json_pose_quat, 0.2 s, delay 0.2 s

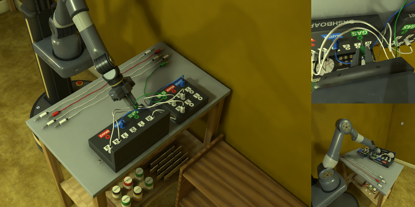R 655 -54 911, 60 17 -78, -26 97 1, 13. Base. Camera 1470 -730 2144, -47 46 -75, 68 73 2
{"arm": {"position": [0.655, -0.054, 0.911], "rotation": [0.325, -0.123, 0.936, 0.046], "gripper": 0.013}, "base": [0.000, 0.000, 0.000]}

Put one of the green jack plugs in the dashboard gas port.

{"arm": {"position": [0.659, -0.056, 0.909], "gripper": 0.000}}
